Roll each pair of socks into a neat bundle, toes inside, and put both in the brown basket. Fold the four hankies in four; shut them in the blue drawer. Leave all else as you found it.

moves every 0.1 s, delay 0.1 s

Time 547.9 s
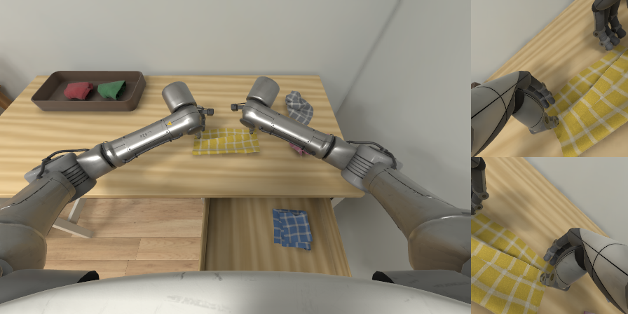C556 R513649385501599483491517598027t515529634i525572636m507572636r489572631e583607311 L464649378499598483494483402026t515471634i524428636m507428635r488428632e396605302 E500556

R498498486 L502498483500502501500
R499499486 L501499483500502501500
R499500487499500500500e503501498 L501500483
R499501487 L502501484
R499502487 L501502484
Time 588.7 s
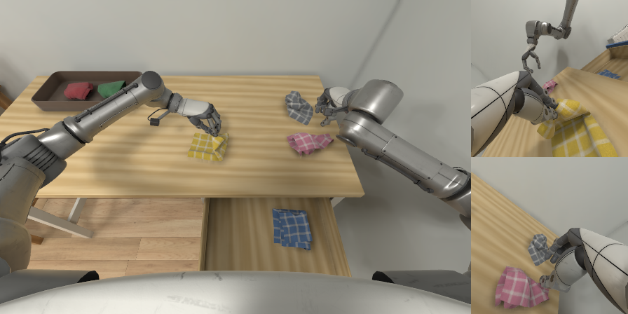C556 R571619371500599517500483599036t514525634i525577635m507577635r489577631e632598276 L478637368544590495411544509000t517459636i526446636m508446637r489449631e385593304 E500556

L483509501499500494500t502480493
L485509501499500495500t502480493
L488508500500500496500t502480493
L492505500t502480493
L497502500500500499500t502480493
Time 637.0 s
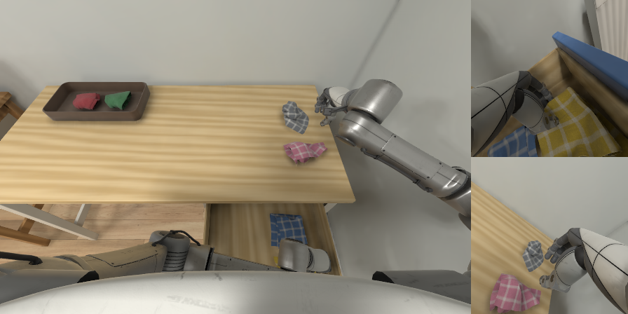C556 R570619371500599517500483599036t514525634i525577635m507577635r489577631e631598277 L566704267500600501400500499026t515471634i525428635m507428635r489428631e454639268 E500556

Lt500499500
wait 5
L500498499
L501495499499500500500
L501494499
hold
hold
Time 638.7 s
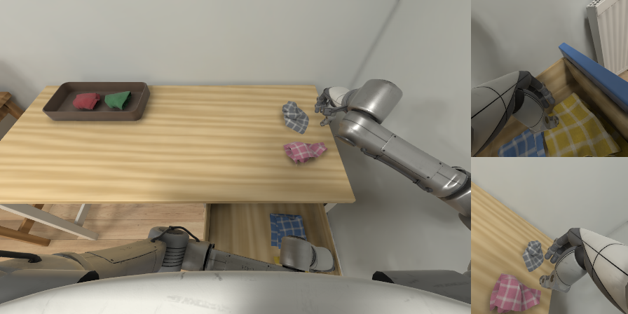C556 R570619371500599517500483599036t514525634i525577635m507577635r489577631e631598277 L565693268500600500400500499026t515470634i525428635m507428635r489428631e453636275 E500556

L492463503500500498500e491493518
L489463504500499497500e489495514
L486464506
L484465508500499498500
L483467510500498497500
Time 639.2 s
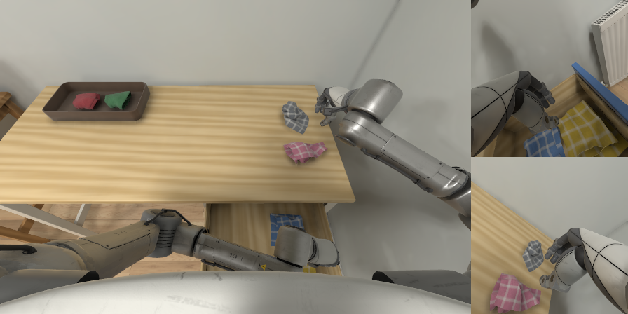C556 R570619371500599517500483599036t514525634i525577635m507577635r489577631e631598277 L560673270504600500400504498026t515470634i525428635m507428635r489428631e446633283 E500556

L481468513500497497500
L479471515500497498500
L478474518500496499500
L477477521500495499500
L477480523501496499500
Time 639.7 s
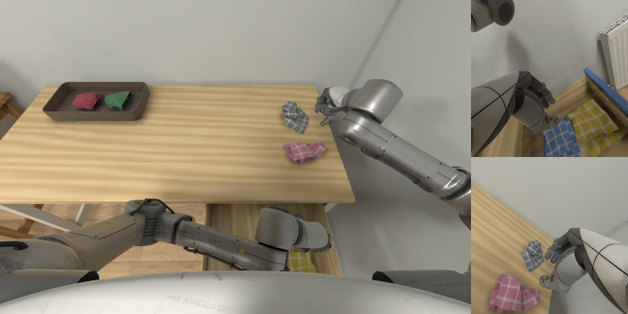C556 R570619371500599517500483599036t514525634i525577635m507577635r489577631e631598277 L550657279509600500401509492026t515470634i525428635m507428635r489428631e435631289 E500556

L477483525501496500500
L476486526500496500500
L476488526500496499500
L481491522500497499500
L486495515500497500500
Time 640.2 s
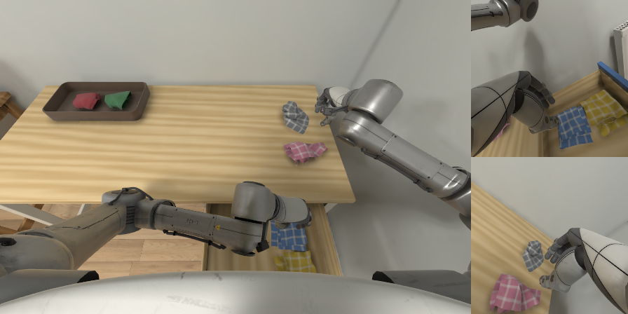C556 R570619371500599517500483599036t514525634i525577635m507577635r489577631e631598277 L537649293511599501402511484026t515470634i525428635m507428635r489428631e422625294 E500556

L493497508
hold
hold
hold
L496497506501500498500t500502500i500498500m500498500r500497500
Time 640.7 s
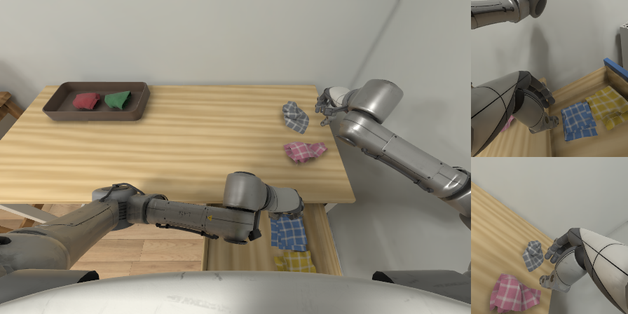C556 R570619371500599517500483599036t514525634i525577635m507577635r489577631e631597277 L535648296510599501402510482026t515470634i525428635m507428635r489428631e421625294 E500556

L493494515501500497500t499503500m500497500
L490492525501500495500i500498500
L489492532502500493500
L490492536502500492500
L492494536502500492500
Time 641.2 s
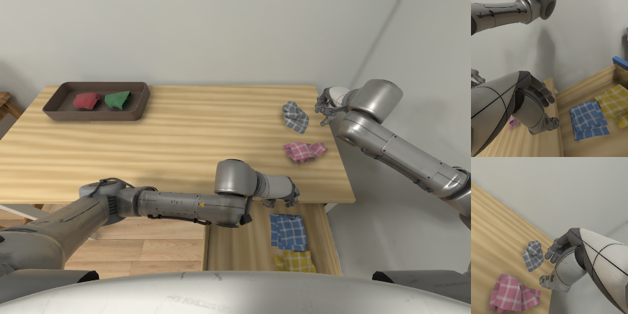C556 R570619371500599517500483599036t514525634i525577635m507577635r489577631e631598277 L532645309519598504403519483031t515473634i525426635m507425635r489425631e411619297 E500556

L493496537502500493500
L495498537502500492500
L497499537502500491500
L499502536502499491500
L501505536502499491500
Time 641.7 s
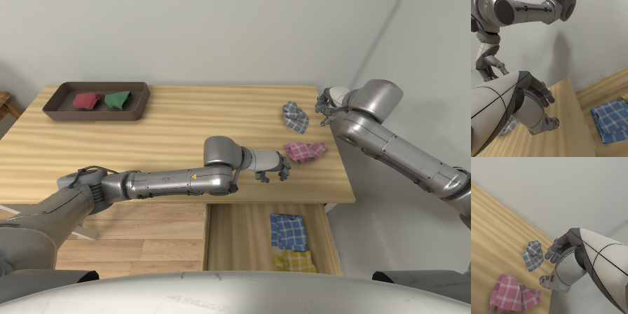C556 R570619371500599517500483599036t514525634i525577635m507577635r489577631e631597277 L530644330534594507407534484031t515473634i525426635m507425635r489425631e405613301 E500556

L503508536502499491500
L506511535502499491500
L508513533502499491500
L510515531502499491500
L511516529502498491500
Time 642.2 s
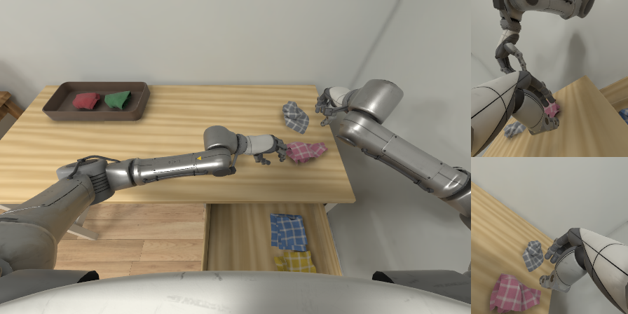C556 R571619371500599517500483599036t514525634i525577635m507577635r489577631e631597276 L534650350549587510415550484031t515473634i525426635m507425635r489425631e409609307 E500556

L509514523502499493500
L507509515501499496500
L503504507
L500501501
L499499498501500500500
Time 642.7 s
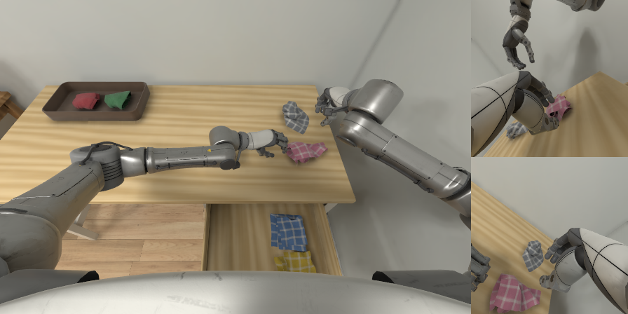C556 R570619371500599517500483599036t514525634i525577635m507577635r489577631e631597276 L538655359556582512420557483031t515473634i525426635m507425635r489425631e414605312 E500556

hold
hold
L500499499e502492507
Le502490508
L499499499
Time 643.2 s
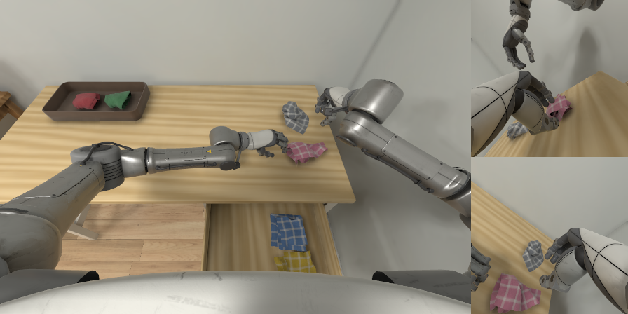C556 R570619371500599517500483599036t514525634i525577635m507577635r489577631e631597276 L538655360556582513420557483031t515473634i525426635m507425635r489425631e414604313 E500556

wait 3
Le505503499
Le505506497
Le506509495
L499498499e508513493
Le509517490
L499498499500500499500e510522487
Le512526482
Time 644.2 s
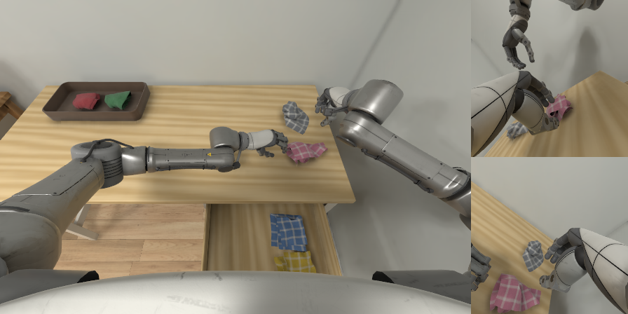C556 R570619371500599517500483599036t514525634i525577635m507577635r489577631e631597276 L538655360556582513420557483031t515473634i525426635m507425635r489425631e415606311 E500556

Le513522486
Le515519489
Le518523485
Le522531478
L499499498500499500500t500499500i500501500m500501500r500501500e498492508
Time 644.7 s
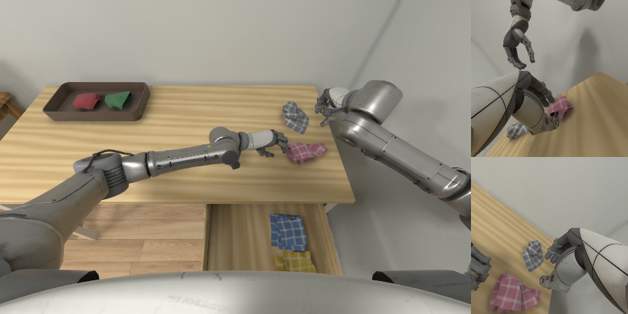C556 R570619371500599517500483599036t514525634i525577635m507577635r489577631e631598276 L538655360557582512420558483031t515473634i525426635m507425635r489425631e415610309 E500556

L500499495501496500500e524541469
L502499491501493499500e522546463
L503500487500488499500e508514490
L508498486501485498500e499489516
L513498483501485497500e500472532
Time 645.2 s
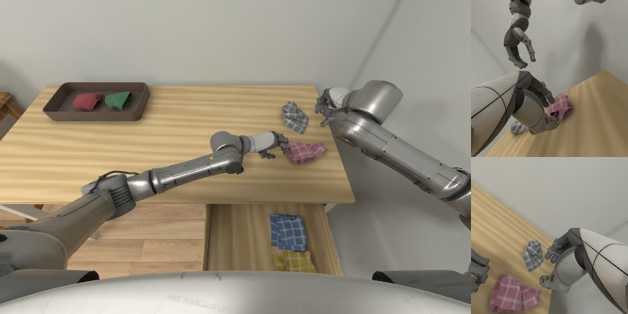C556 R570619371500599517500483599036t514525634i525577635m507577635r489577631e631598277 L539655359554582520423557473030t515472634i525427635m507426635r489426631e417619300 E500556

L519503470501486496500e505453548
L524512458500485496500e512451549
L523515459501482494500e520461540
L520508469503481492500e525480523
L516500486502484494500e526503503
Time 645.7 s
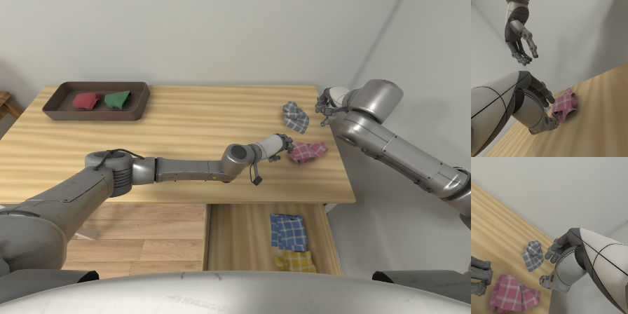C556 R571619371500599517500483599036t514525634i525577635m507577635r489577631e631597276 L546656353547580536435560454030t515472634i525427635m507426635r489426631e423606314 E500556

L513501496500485498500e526514493
L513502498500485499500e528517489
L515503499500485500500e531517487
L517504501501484500500e535517485
L518504503501484500500e539516484
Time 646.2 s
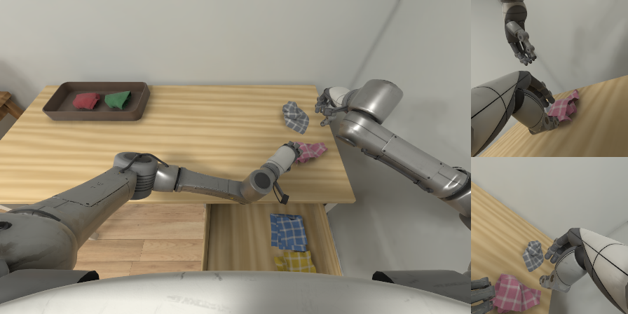C556 R570619371500599517500483599036t514525634i525577635m507577635r489577631e631598276 L554657352538578550452563438030t515472634i525427635m507426635r489426631e439615308 E500556

L518506504501484499500e541515482
L519507505501484499500e544511482
L519507506501485500500e545503486
L516505505500488500500e539497491
L511503504500491500500e529496494
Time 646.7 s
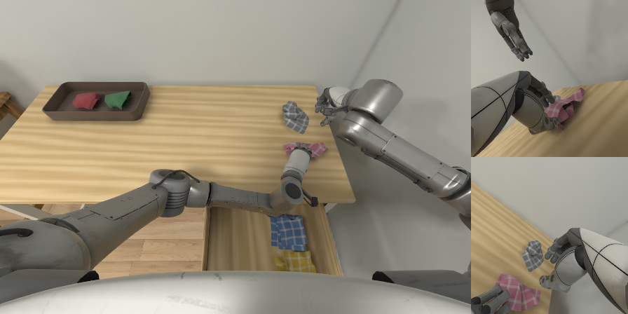C556 R570619371500599517500483599036t514525634i525577635m507577635r489577631e631597277 L564661356523576560472564429030t515472634i525427635m507426635r489426631e460618301 E500556

Le516497497
L500499500
hold
L499499499
L500499499
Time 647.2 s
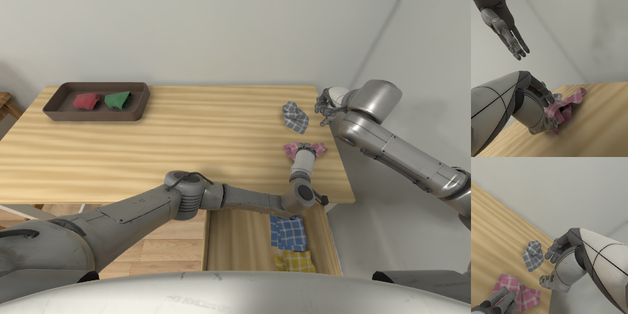C556 R570619371500599517500483599036t514525634i525577635m507577635r489577631e631598277 L566662357520577561476564427030t515472634i525427635m507426635r489426631e464618300 E500556

L502500500
L503500502
L505500504e509495502
L506500505e511492504
L506499506500500499500e511491505
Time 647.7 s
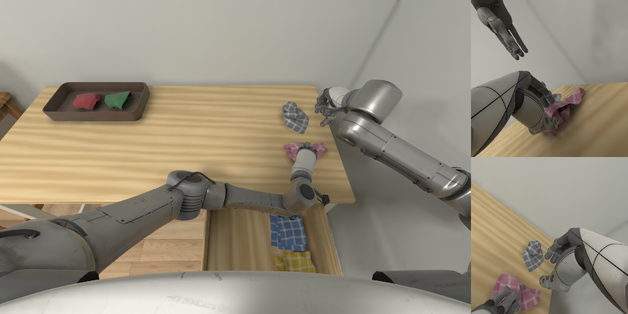C556 R570619371500599517500483599036t514525634i525577635m507577635r489577631e631598277 L568662359520576561476564427030t515472634i525427635m507426635r489426631e467616301 E500556

L505499508e510492505
L503498509e509493504
L502498508
L501498506
L501499504500500500500
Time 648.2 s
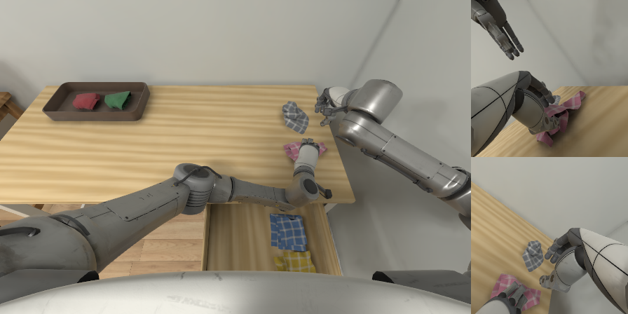C556 R570619371500599517500483599036t514525634i525577635m507577635r489577631e631598277 L570662363520576561477564427030t515472634i525427635m507426635r489426631e471613302 E500556

hold
L499499500
hold
hold
L500498503
L501498507
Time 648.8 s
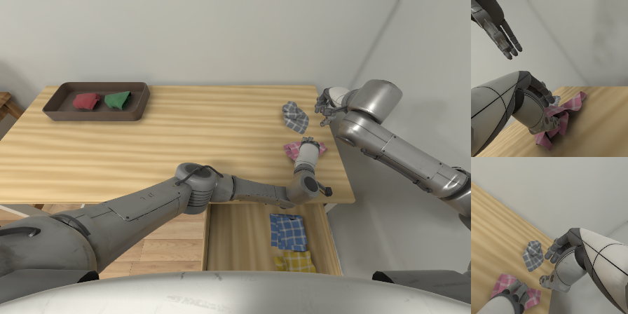C556 R570619371500599517500483599036t514525634i525577635m507577635r489577631e631598277 L571662365520577561477564427030t515472634i525427635m507426635r489426631e472613302 E500556

L501498505
hold
hold
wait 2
L499499498t500498500i500501500m500501500r500502500
L498500497t501495500i500504500m500505500r500505500
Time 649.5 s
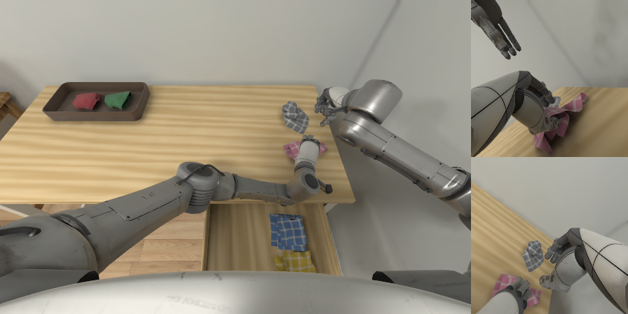C556 R570619371500599517500483599036t514525634i525577635m507577635r489577631e631598277 L571662367520577561477564427030t515472634i525427635m507426635r489426631e472612302 E500556

L498501497r500505500
L498501497t501496500i500504500m500505500r500505500
L499500497t501496500i500504500m500505500r500505500
L499500497i500504500m500505500r500505500
L499500497t501496500i500504500m500505500r500505500
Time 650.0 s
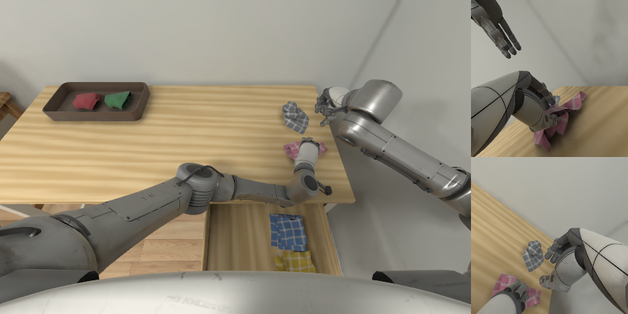C556 R570619371500599517500483599036t514525634i525577635m507577635r489577631e631598277 L571663365520577561477564427016t516466634i525432635m507433635r489434632e472613302 E500556

L498500497t501496500i500504500m500505500r500506500
L498500497i500504500m500505500r500506500
L498500498t501496500i500504500m500505500r500506500
L499500498t501496500i500504500m500505500r500506500
L499501497i500505500m500505500r500506500
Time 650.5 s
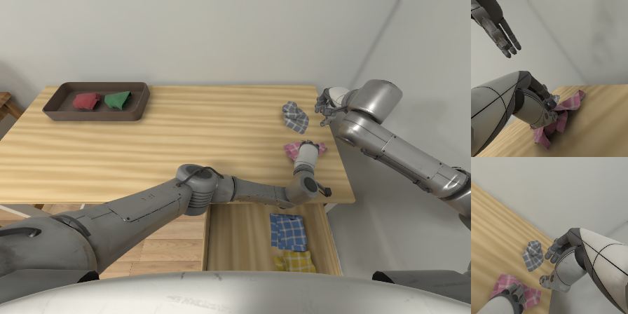C556 R570619371500599517500483599036t514525634i525577635m507577635r489577631e631598277 L570664365520577561477564427004t517460634i525439635m507441635r489443632e472613301 E500556

Lt501496500i500505500m500505500r500505500
Lt501496500i500505500m500506500
Lt501495500i500506499
Lt500498500i500507499
Lt501493498i499504499m499504498
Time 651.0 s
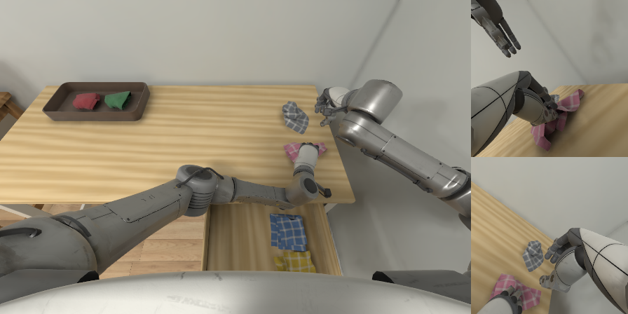C556 R570619371500599517500483599036t514525634i525577635m507577635r489577631e631598277 L570664364520577561477564427000t517460636i526444636m507445637r489448632e472614301 E500556

Lt502486496i498507498m499506497
Lt502480493i497509496m499508496
Lt502480493
Lt502480493i498510496
Lt502481494
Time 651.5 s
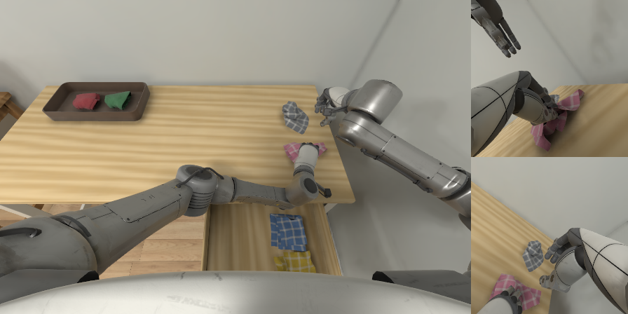C556 R570619371500599517500483599036t514525634i525577635m507577635r489577631e631598277 L570664364520577561477564427000t517458635i526444636m506446637r489448632e472614301 E500556

Lt502482494
Lt502482494
L498498499t502482494
L497494498499500501500t502482494
L496490497498500501500t502482494
L493485497497501501500t502482494e488495512
L490481496496502501500t502482494e484489519
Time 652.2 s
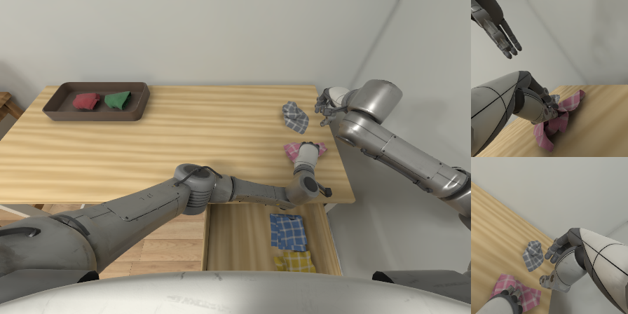C556 R570619371500599517500483599036t514525634i525577635m507577635r489577631e631598277 L569662363519578559476562426000t517457635i526444636m506446637r489448632e468613304 E500556

L489480496495503502500t502482494e483485521
L488481496495503502500t502482494e483486519
L487482496495503502500t502483494e482489516
L486482497495503502500t502483494
L485483498495504502500t502482494
